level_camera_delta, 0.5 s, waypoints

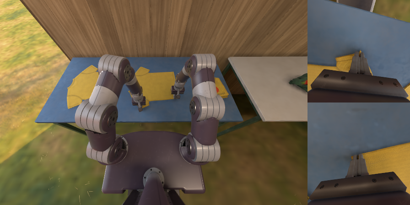R 181 729 474, -1 100 -1, -100 -1 -4, 5. L -106 728 376, 0 100 1, -100 0 -4, 4. Base. Head 0 60. Camera 749, 0 87 50, 100 0 0

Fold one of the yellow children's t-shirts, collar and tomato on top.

R500492492500501499501 L501491492499500501502 B500500500
